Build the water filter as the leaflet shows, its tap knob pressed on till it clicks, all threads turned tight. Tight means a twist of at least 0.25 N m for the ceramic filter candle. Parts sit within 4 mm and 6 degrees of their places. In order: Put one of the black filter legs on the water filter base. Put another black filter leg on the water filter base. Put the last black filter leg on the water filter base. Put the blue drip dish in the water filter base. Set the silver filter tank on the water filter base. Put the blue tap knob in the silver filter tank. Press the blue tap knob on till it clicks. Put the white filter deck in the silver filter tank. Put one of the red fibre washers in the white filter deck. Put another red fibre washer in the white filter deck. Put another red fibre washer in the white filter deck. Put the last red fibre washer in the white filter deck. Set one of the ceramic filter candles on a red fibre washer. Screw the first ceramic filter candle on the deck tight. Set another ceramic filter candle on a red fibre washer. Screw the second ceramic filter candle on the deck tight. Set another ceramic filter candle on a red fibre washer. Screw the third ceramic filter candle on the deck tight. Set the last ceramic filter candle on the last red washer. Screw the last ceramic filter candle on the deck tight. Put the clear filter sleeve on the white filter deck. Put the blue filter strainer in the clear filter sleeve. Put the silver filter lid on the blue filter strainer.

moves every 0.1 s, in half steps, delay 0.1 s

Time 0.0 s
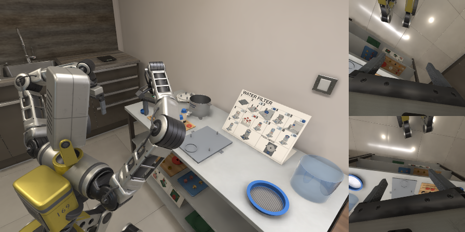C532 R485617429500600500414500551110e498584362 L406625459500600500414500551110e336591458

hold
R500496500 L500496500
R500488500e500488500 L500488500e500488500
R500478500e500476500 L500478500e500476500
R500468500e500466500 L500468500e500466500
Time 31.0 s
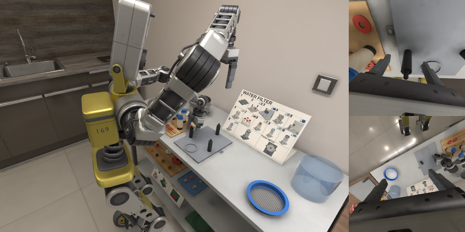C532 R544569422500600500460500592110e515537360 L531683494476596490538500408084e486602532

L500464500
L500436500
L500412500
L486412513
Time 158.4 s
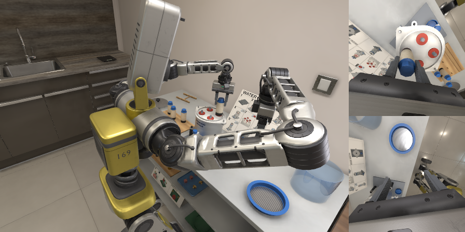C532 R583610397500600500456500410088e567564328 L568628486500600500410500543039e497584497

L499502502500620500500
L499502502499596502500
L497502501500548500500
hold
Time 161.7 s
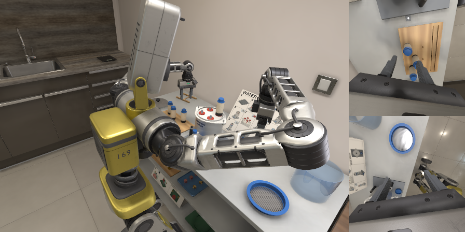C532 R583610397500600500456500410088e567564328 L523649540500600500405500468052e454594521

L497568505
L500540500500500500500
L501518498
hold
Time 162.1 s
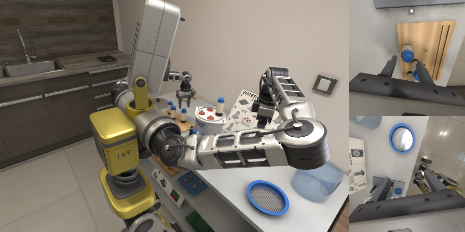C532 R583610397500600500456500410088e567564328 L522665542499600500407499463052e454600521

hold
hold
L500504500
L499510497501498498500
L499514497
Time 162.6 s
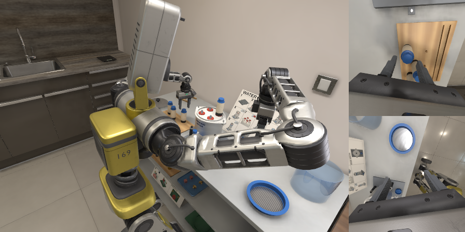C532 R583610397500600500456500410088e567564328 L522666541499600500407499463052e454600521

L501516498
L501528498
L500540500
L499542502
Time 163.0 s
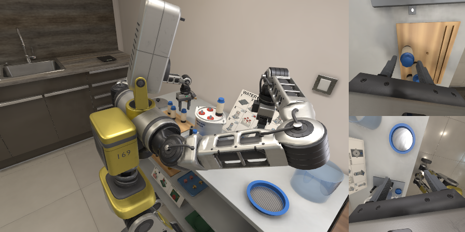C532 R583610397500600500456500410088e567564328 L522670541500600500408500462052e454602521

L500532500
L500518500
hold
hold
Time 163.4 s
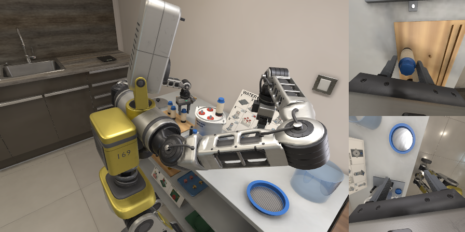C532 R583610397500600500456500410088e567564328 L522677541500600500408500462052e455605520

hold
L501498498500500500460
L500500500500500500460
L500500500500500500460
L500500500500500500490
